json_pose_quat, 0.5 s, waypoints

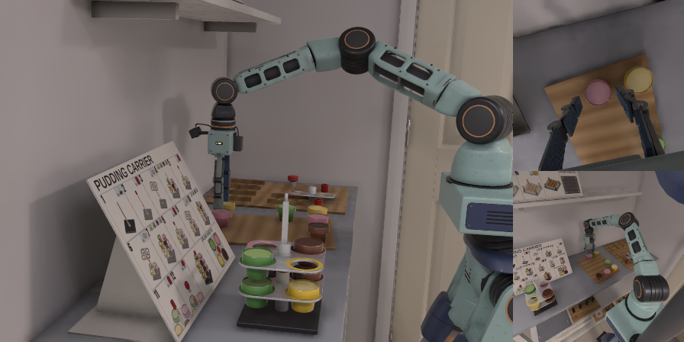R 655 -87 86, 0 0 -100, 0 -100 0, 67. Base. Camera 368 1407 474, 13 -97 -20, -99 -14 3
{"arm": {"position": [0.655, -0.087, 0.086], "rotation": [0.002, 1.000, -0.001, 0.002], "gripper": 0.067}, "base": [0.000, 0.000, 0.000]}

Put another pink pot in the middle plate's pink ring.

{"arm": {"position": [0.656, -0.086, 0.060]}}
